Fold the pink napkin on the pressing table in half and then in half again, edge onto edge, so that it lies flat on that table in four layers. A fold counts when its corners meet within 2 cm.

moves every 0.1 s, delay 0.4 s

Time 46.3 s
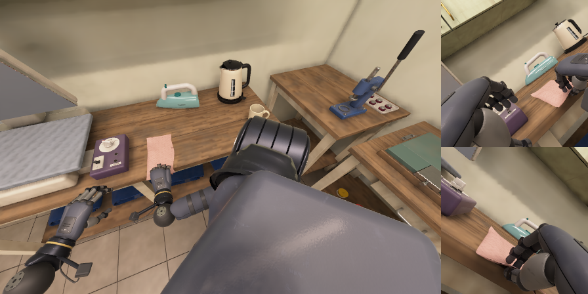C553 R433652327476571566476429566002t515537625i521556625m504553626r487549622l472554610e527631307 L403632289506574567494567426060t515491624i521416625m504416625r488415621l472413609e406594163

R499486504t501514495i499493497m500494498
R499486504t502523492i498490496m501493497
R499488504t503528489i498487494m501492496
R499493503
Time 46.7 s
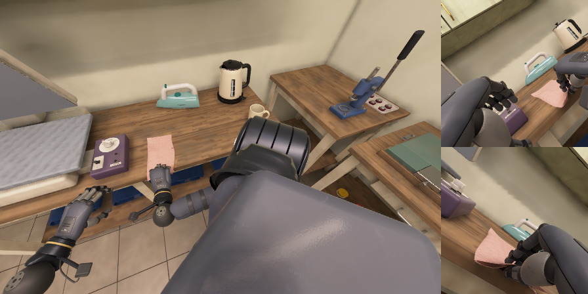C553 R433650326476571566475429566000t515538626i522554627m504552626r487547621l472549610e527631307 L403632289506574567494567426060t515491624i521416625m504416625r488415621l472413609e407594163

hold
hold
hold
hold
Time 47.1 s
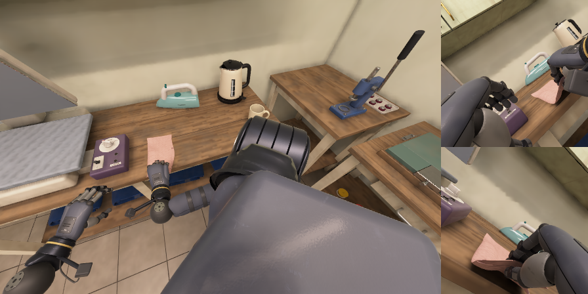C553 R433644328476571566475430567000t514539626i521552626m504551627r487547621l472549610e526630309 L403632289506574567494567426060t515491624i521416625m504416625r488415621l472413609e407594163

R499491504493501498500e496499504
R497482508486501495500e492499505
R496479512483501495500e489499505
R495478516483501495500
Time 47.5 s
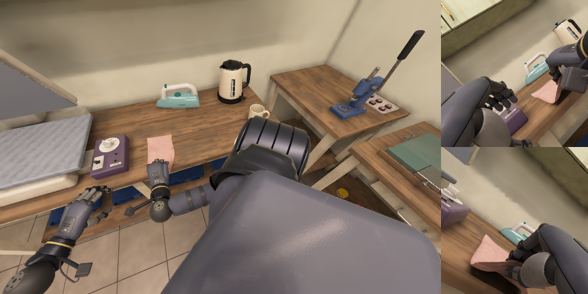C553 R433644329476571566476429566000t514539625i521552626m503551627r487547621l472549610e526630309 L403632289506574567494567426060t515491624i521416625m504416625r488415621l472413609e407594163

R494479521483501495500
R493481525483501495500
R492485529484501495500
R491489532484501495500
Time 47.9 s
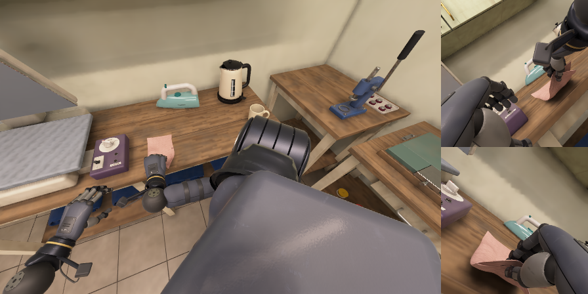C553 R432638331481582553473443578000t514539625i521552626m503551627r487547621l472549610e523630311 L403632289506574567494567426060t515491624i521416625m504416625r488415621l472413609e406594163

R490493534483501495500
R490497535483501495500e476488517
R491503535484501495500e478487517
R491508534484501496500e479487515
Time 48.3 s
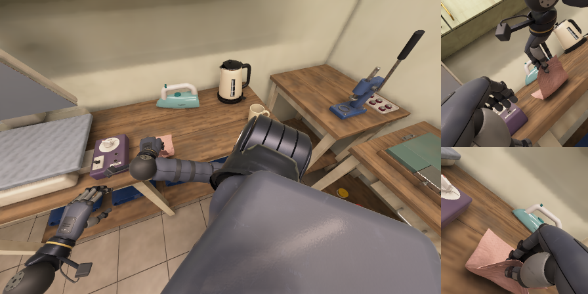C553 R429630341489594531471467590000t514539625i521552626m503551627r487547621l472549610e514628314 L403632289506574567494567426060t515491624i521416625m504416625r488415621l472413609e406594163

R491512532484501496500
R492514530484501495500
R493516527484501495500
R494518523484501495500
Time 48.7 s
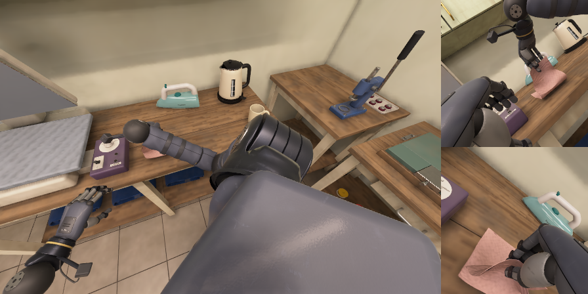C553 R425630356497600505471494595000t514539625i521552626m503551627r487547621l472549610e503623321 L403632289506574567494567426060t515491624i521416625m504416625r488415621l472413609e407594163

R495518519484501495500
R496518516484502495500
R497518513484502495500
R498517511484501496500
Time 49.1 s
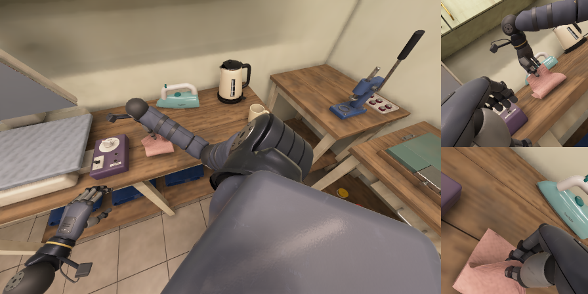C553 R421636368505598480473521594000t514539625i521552626m503551627r487547621l472549610e494617327 L403632289506574567494567426060t515491624i521416625m504416625r488415621l472413609e407594163

R498514509484501496500
R498511508485501495500
R498506507491501497500
R499503507
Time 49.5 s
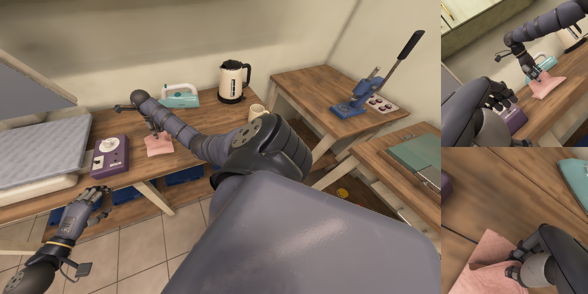C553 R419644374512589455477546586000t514539625i521552626m503551627r487547621l472549610e485608332 L403632289506574567494567426060t515491624i521416625m504416625r488415621l472413609e406594163

hold
hold
hold
hold
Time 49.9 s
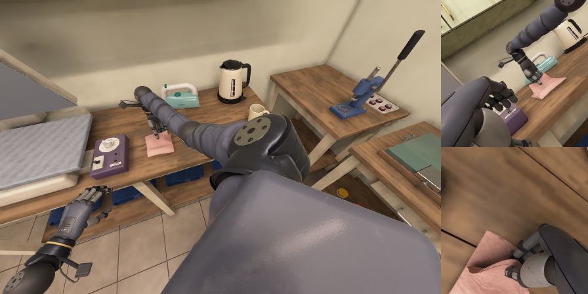C553 R418648377516576437482565574000t514539625i521552626m503551627r487547621l472549610e477597337 L403632289506574567494567426060t515491624i521416625m504416625r488415621l472413609e407594163

hold
R500499500t503521491i499490496m501495496r500504501l499503500
R500498501t502501498i500507500m500510500r499512502l497513502
R500498501t501478500i500522501m500525501r498528502l499531501
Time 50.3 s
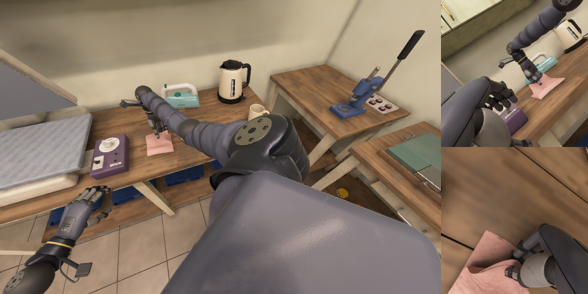C553 R418648378516577438482564574000t514539625i521553626m503551627r487547621l472549610e476596338 L403632289506574567494567426060t515491624i521416625m504416625r488415621l472413609e407594163

R500498500t501469500i500526500m500528500r500535500l500530500
R500497501t500471500i500521499r501525498
R500498502t500485499i500513499m501513498l502511498
R499499504t500495499i500510499m501510499r501504499
R498499506t500499500i500509500m500509500
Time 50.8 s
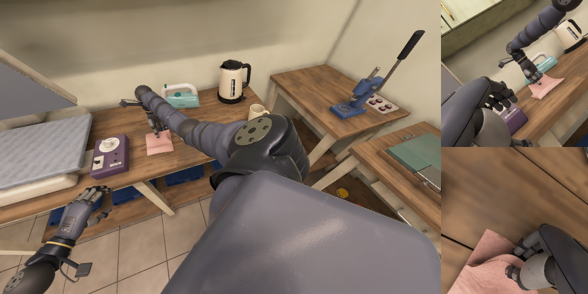C553 R418648378516577438482564574008t515538624i521560626m503561627r486559623l469563612e476596338 L403632289506574567494567426060t515491624i521416625m504416625r488415621l472413609e406594163

R498498510503500501500i500508499m500507500
R497496513508500502500m500506500
R497494515512500502500
R496490515514500503500i500499500m500498500
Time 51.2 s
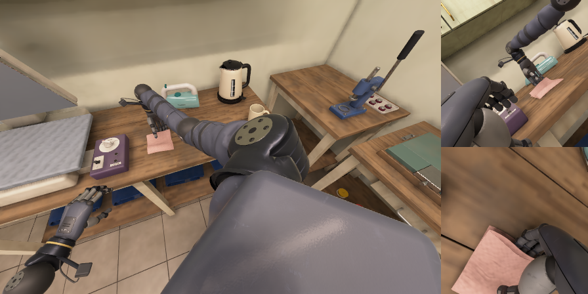C553 R418646379516577438482564575057t515509624i521581625m504582625r487584621l472586610e475594339 L403632289506574567494567426060t515491624i521416625m504416625r488415621l472413609e406594163

R496483514515500504500i500497501m500496501
R497476512515500504500i500496501
R498469508515500504500m500498500
R499464504515500504500
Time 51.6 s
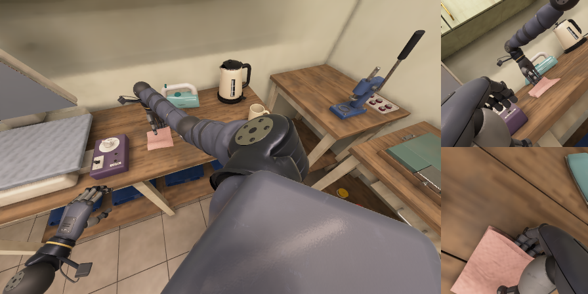C553 R417645385514583446480555581064t515509624i521588625m504589625r488585621l472587609e476594339 L403632289506574567494567426060t515491624i521416625m504416625r488415621l472413609e407594163

R501465498515500503500
R502469494513500503500
R501476494510499502500
R501484496507499501500
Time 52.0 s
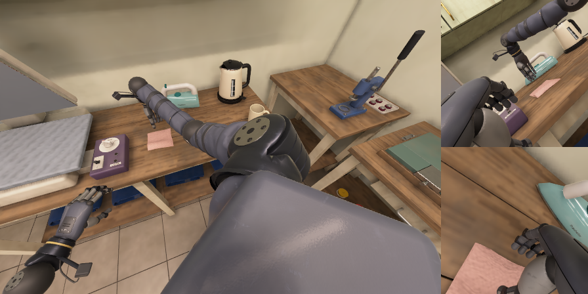C553 R415635391508594467478534591060t515509625i521585625m504585626r488585621l472587609e480599338 L403632289506574567494567426060t515491624i521416625m504416625r488415621l472413609e406594163

R500492498503500501500
hold
hold
hold
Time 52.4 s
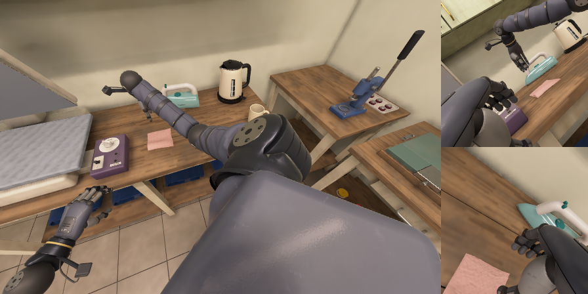C553 R415621390504599487476514596060t515509625i521584626m504585625r488585621l472587609e484603338 L403632289506574567494567426060t515491624i521416625m504416625r488415621l472413609e406594163

hold
hold
hold
hold
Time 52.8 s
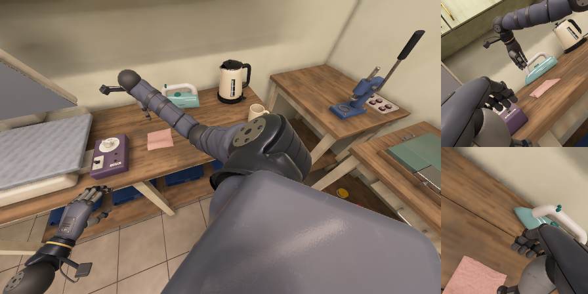C553 R415619390503599490476511596060t515509625i521584626m504585625r488585621l472587609e485603338 L403632289506574567494567426060t515491624i521416625m504416625r488415621l472413609e406594163

hold
hold
hold
hold
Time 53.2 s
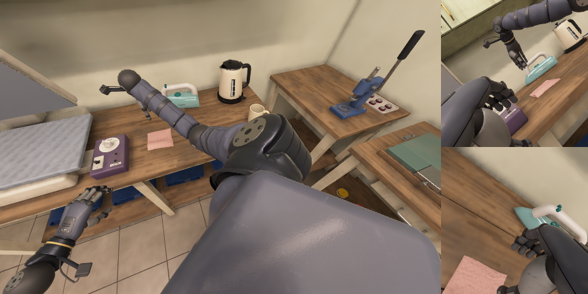C553 R415619390503599490476511596060t515509625i521584626m504585625r488585621l472587609e485603338 L403632289506574567494567426060t515491624i521416625m504416625r488415621l472413609e406594163

hold
hold
hold
hold
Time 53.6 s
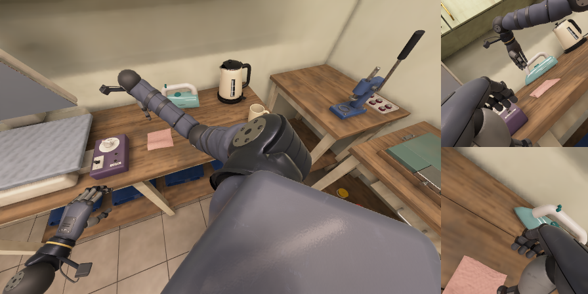C553 R415619390503599490476511596060t515509625i521584626m504585625r488585621l472587609e485603338 L403632289506574567494567426060t515491624i521416625m504416625r488415621l472413609e406594163

done
